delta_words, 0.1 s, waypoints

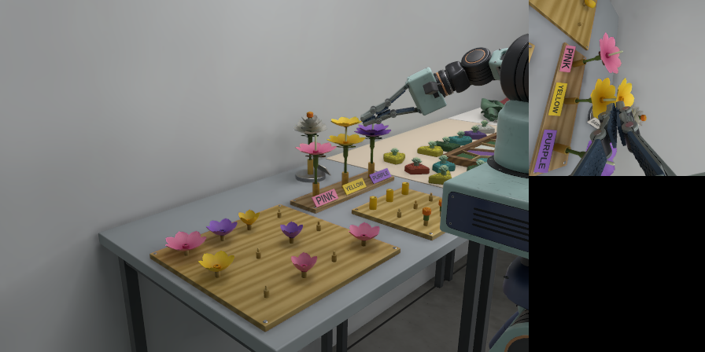R 257 283 1272, -86 45 22, -46 -89 5, 2. Base. Camera 475, -1 32 95, 100 4 0

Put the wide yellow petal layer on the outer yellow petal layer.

R down 5 tipaway 0 close 2 B500500500
